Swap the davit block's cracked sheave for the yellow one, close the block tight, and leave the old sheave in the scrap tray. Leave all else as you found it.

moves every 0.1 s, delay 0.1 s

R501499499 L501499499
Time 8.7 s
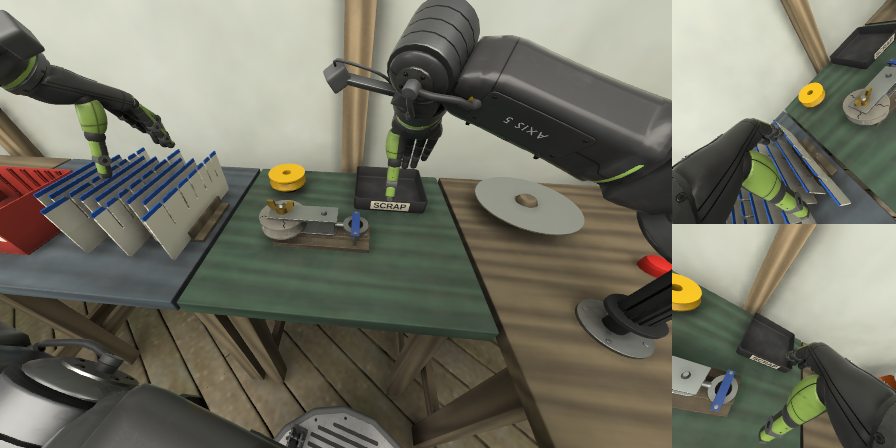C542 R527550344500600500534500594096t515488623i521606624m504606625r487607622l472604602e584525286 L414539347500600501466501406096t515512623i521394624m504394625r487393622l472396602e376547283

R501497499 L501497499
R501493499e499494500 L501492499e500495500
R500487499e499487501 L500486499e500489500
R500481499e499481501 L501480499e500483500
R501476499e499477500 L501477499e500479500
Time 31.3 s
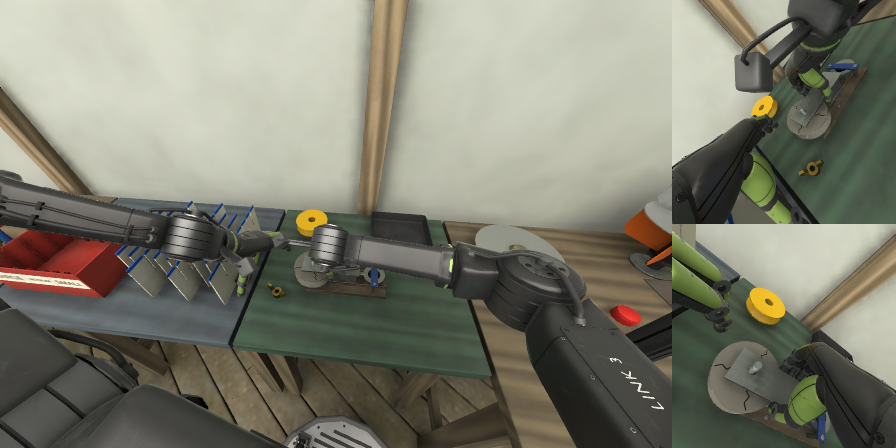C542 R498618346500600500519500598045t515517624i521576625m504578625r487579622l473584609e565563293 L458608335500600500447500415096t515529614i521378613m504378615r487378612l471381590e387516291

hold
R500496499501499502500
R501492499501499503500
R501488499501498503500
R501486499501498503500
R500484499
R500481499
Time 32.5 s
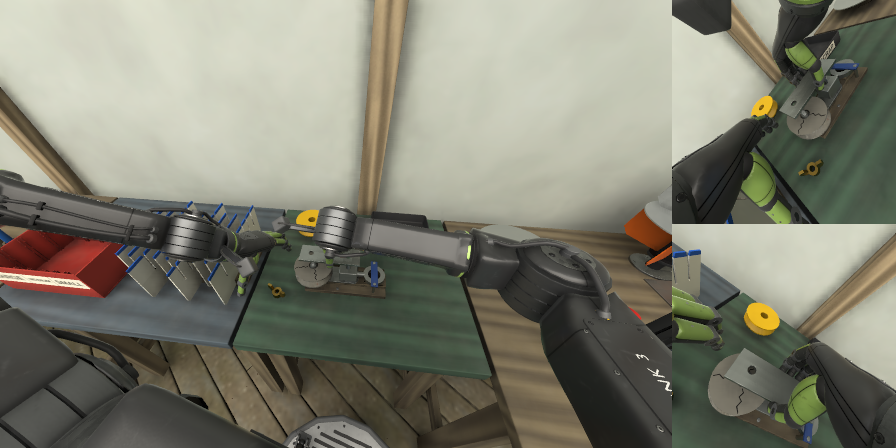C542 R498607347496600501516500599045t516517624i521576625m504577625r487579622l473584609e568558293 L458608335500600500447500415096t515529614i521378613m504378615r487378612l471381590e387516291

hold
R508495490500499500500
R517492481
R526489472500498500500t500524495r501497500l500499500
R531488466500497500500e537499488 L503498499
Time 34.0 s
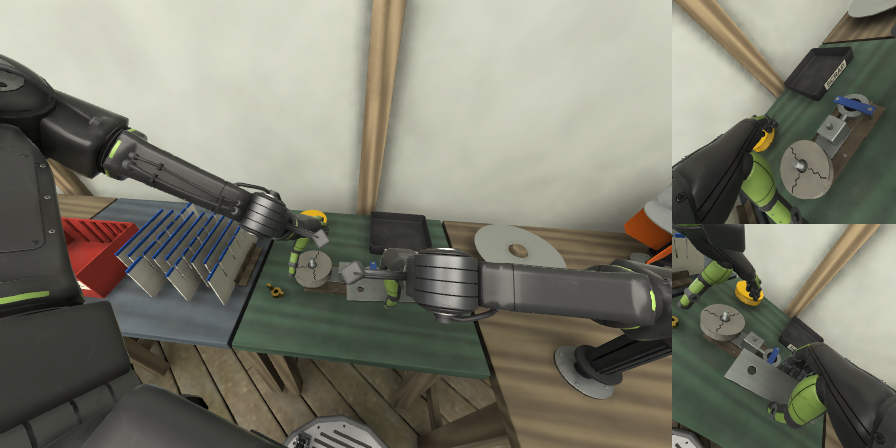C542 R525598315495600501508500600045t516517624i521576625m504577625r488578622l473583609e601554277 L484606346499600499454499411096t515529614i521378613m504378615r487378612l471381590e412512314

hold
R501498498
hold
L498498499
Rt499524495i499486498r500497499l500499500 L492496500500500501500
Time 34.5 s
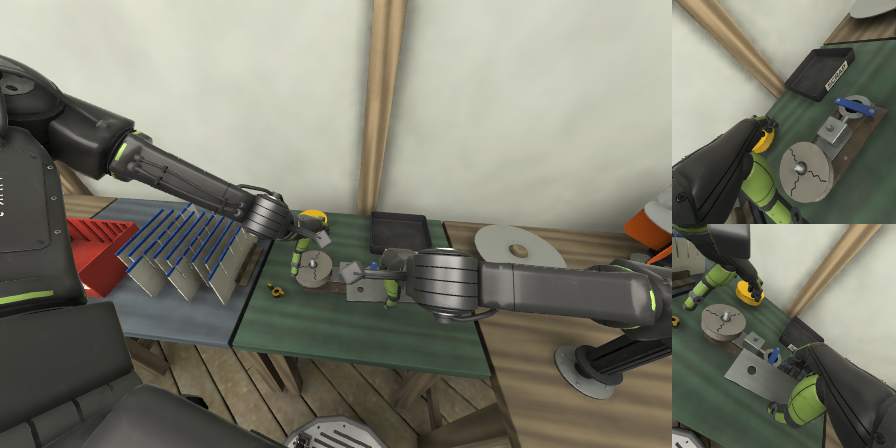C542 R525598315495600501507500600045t516517624i521576625m504577625r488578622l473583609e602554277 L485607347500600500455500411096t515529614i521378614m504378615r487378612l471381590e413512314

L484492501501501502500e483501490
L477489500501502503500e473506484
L471489497501502503500e466511479
L470490494500503503500e463515476
L473491491499505502500e463520474
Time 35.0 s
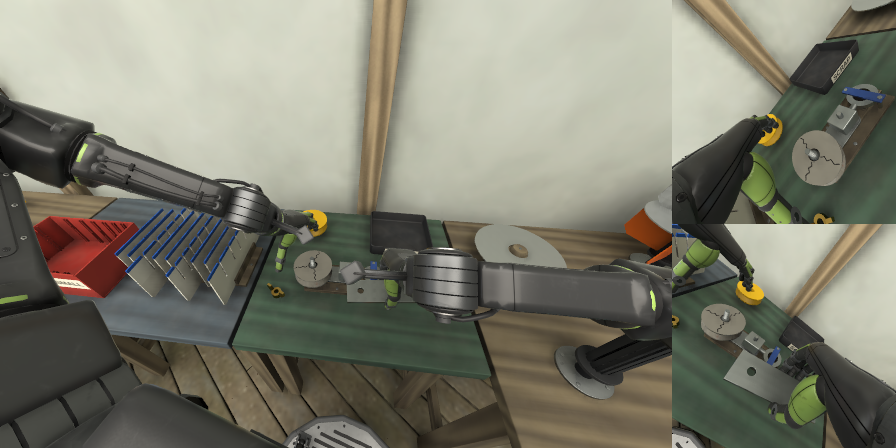C542 R525598315495600500508500600045t515517624i521576626m504577625r488578621l473582609e602554277 L475603347496600502453500412096t515529614i521378614m504378615r487378612l471381590e401514307

L477493488498507501500e464526473
L483494484498509499500e468529473
L490496483499510498500e474530476
L495497484499510498500e479531480
L499497486499509498500e487526486
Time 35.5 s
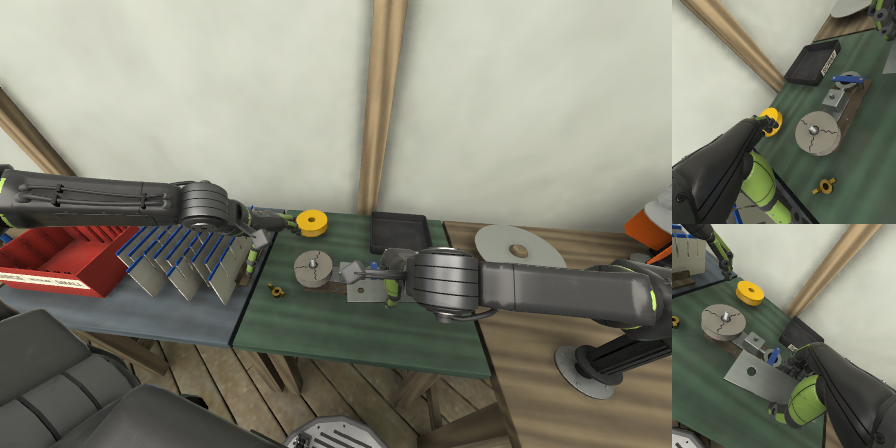C542 R526598315495600501508500600045t515517624i521576626m504577625r488578621l473582609e602554277 L464600341497600500441498419096t515529614i521378614m504378615r487378612l471381590e383529293

L501497489500507498500e492519490
L501499493500504499500
L501499496500502499500
hold
hold
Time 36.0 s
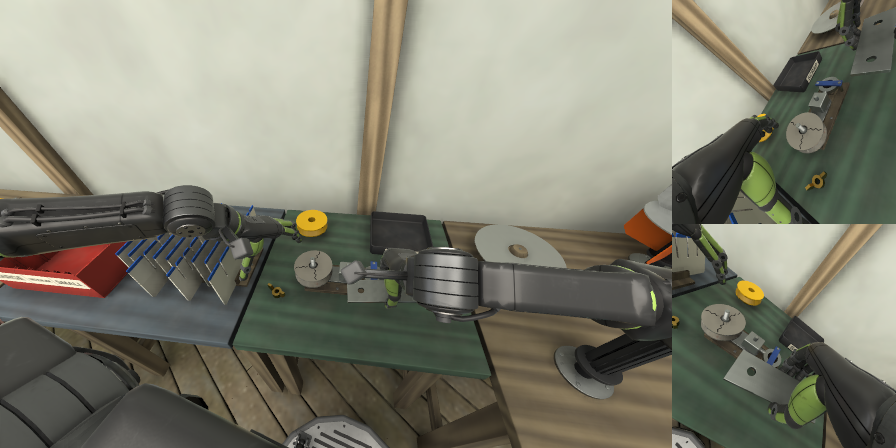C542 R526598315495600501508500600045t515517624i521576626m504577625r488578621l473582609e602554277 L463599337500600500433500426096t515529614i521378614m504378615r487378612l471381590e378538288

hold
hold
L499499500500499500500
Rt501524494r500498500l500499500 L498499501500498500500
L496500501500496500500e499503498
L494500501500495500500e498504496
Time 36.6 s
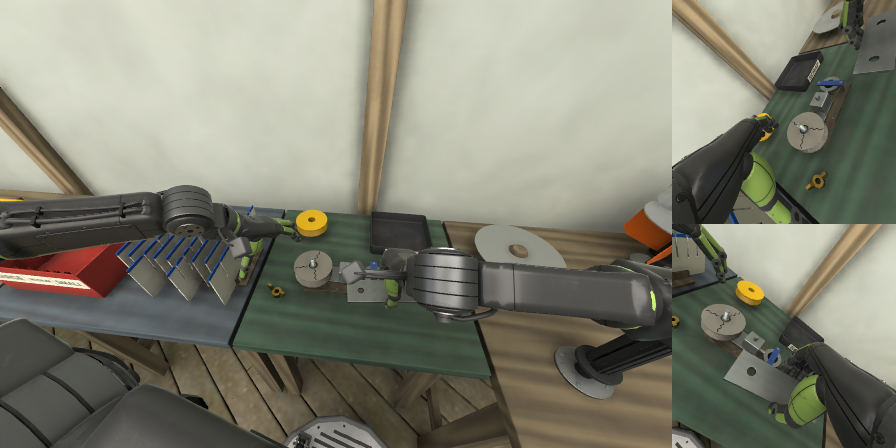C542 R526598315495600500508500600045t515517624i521576626m504577625r488579621l473582609e602554277 L463599338500600499434500424096t515529614i521378614m504378615r487378612l471381590e378539288

L493501502500495499500e498506495
L493502503499494499500e496510495
L494502503499493498500e498511495
L494503503499493498500e498514495
L496504503499493498500e498515496
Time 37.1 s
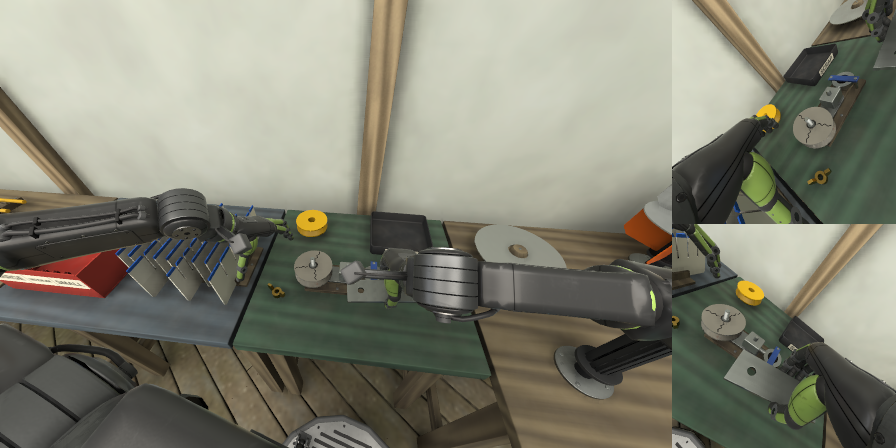C542 R526598315495600500507500600045t515517624i521576626m504577625r488579621l473581609e602554277 L459601340503600498443500418096t515529614i521378614m504378615r487378612l471381590e376544285

L498505502498493498500
Re501500500 L500505501498494498500e500518500
R501497499500500500500 L504505502498495497500e502532501
L509506502498495497500e503528505
L510506502498495498500e506518509
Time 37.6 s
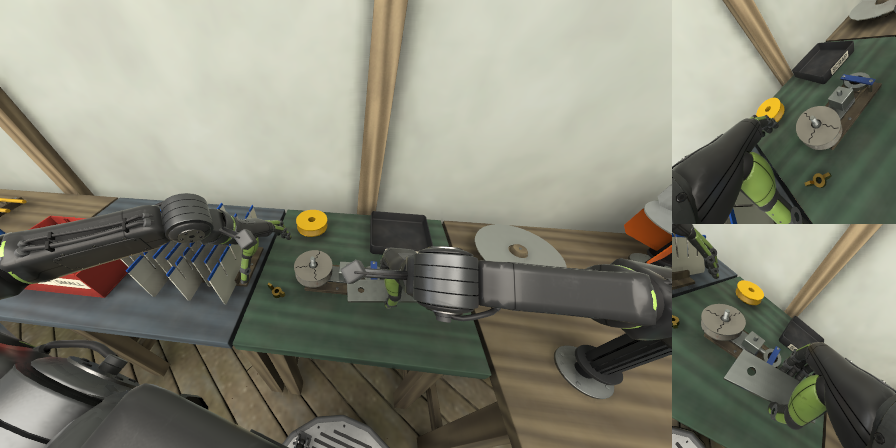C542 R526598316495600500508500600045t515517624i521576626m504577625r488579621l473581609e602554277 L459604342509599495454500411096t515529614i521378614m504378615r487378612l471381590e376553285

L514505502498497498500e507518511
L516504502498498498500e509517513
L518503502e511516515
L520501501e512512517
L521500501e514508519
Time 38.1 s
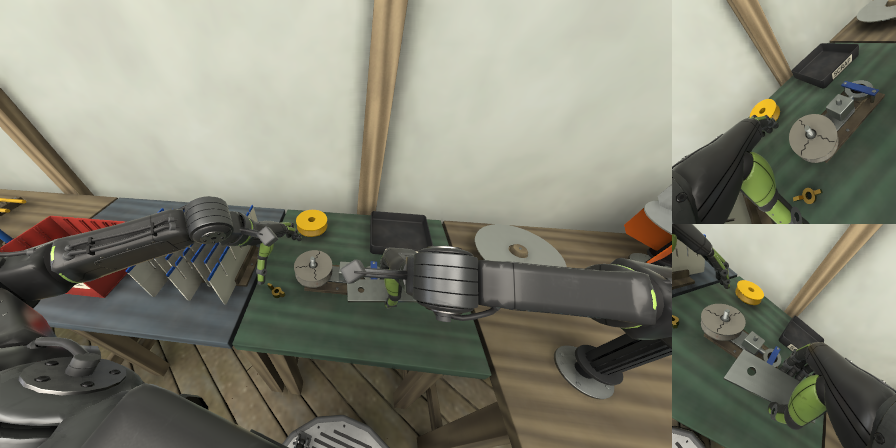C542 R526598315495600500508500600045t515517624i521576626m504577625r488579621l473581609e602553277 L466607343512599492458498409096t515529614i521378614m504378615r487378612l471381590e381562291

L521499502500500501500e514505520
L520498502501501502500e514502520
L519497502502502503500e515500520
L518497501502501503500e514498519
Rt502524495i500486497m501492499r499497500l500499500 L516496501502501503500e514496518
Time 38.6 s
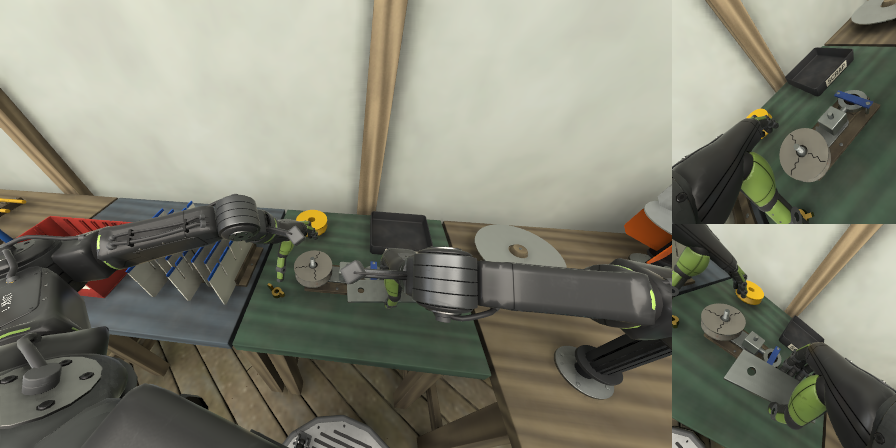C542 R526598315495600500508500600045t515517624i521576626m504577625r488579621l473581609e602554277 L477607344509599493457498410096t515529614i521378614m504378615r487378612l471381590e388565301

L514495502503501503500e513495516
L511495502503501503500e513493514
L510495502503501503500e510493512
L508495502503501503500e509494510
L506496501502501503500e507496508
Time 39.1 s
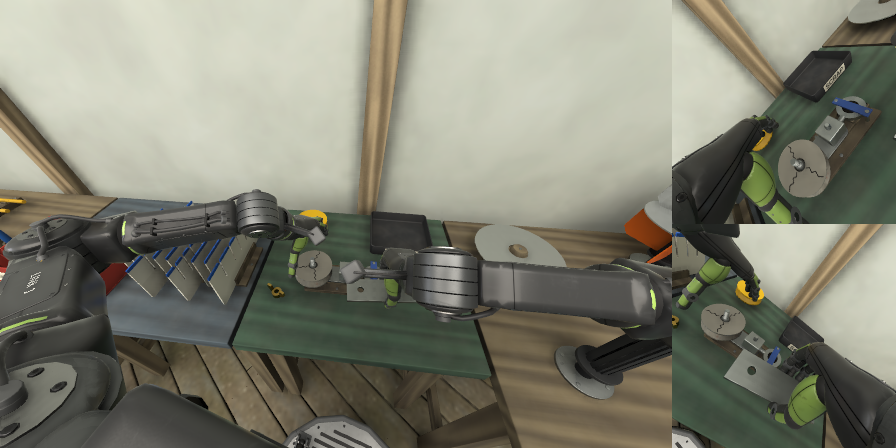C542 R526598315495600500508500600045t516517624i521576625m505577626r487578622l473580609e602553277 L483606346504600497455499411096t515529614i521378614m504378615r487378612l471381590e395562310

L504497500502501502500e506494506
L503498499
L502497499501500501500
hold
L501498499500500500500
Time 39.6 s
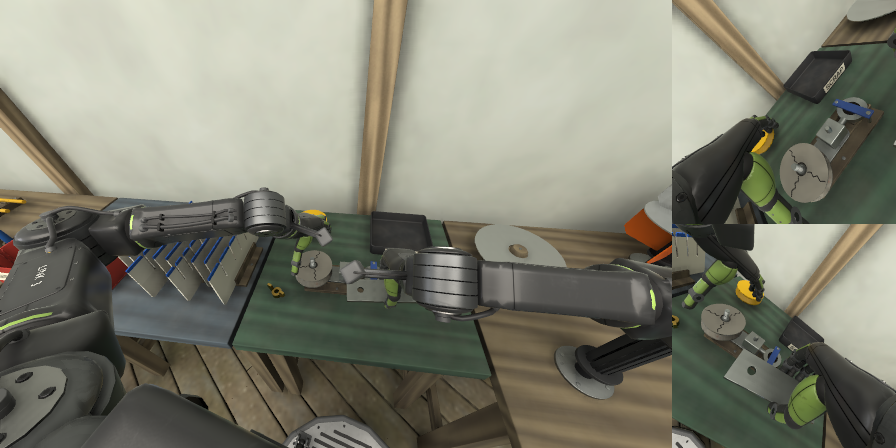C542 R526598315495600500508500600045t516517624i521576625m505577626r487578622l473580609e602553277 L485604347500600500454500411096t515529614i521378614m504378615r487378612l471381590e398560312

L500499499
hold
L500503499t501495503i500507505m500505504r500505504l501505505
L500512499
L499522500i500508505m500505504r500505504l500505505
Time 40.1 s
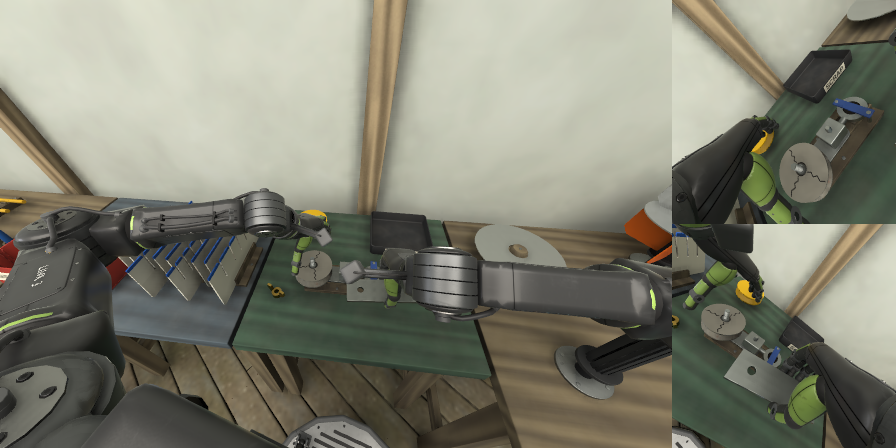C542 R526598315495600500508500600045t516517624i521576625m505577626r487578622l473580609e602553277 L485606347500600500454500411096t515527615i521381617m504380617r487380614l472383593e398560312

L498529500t500498501i500508504m500505503r500506504l500505504
L498529500i500507504m500505503r500506504l500505504
L499524499t500498501i500506503m500505503r500506503l500507505
Rt500524495m500493498r501497500l500499500 L500515499t500497502i500505503m500505503r500506503l500508505
L501506499t500496503i500505503m500505503r500506503
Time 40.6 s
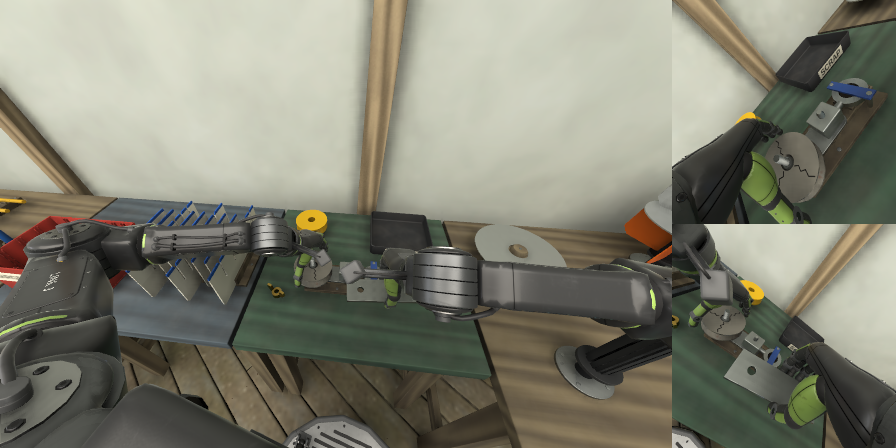C542 R526598315495600500508500600045t516517624i521576625m505577626r487578622l473580609e602553277 L484620347500600500454500411096t515522617i521392623m504388622r487389619l472393601e397565311

Lt500496503m500505503r500505502
Lt500494503i500500499m500505502r500505501
L500499498t500493503m500505501r500505500
Lt500493503m500505500r500505500l500496498
Lt500495502m500505500r500505500
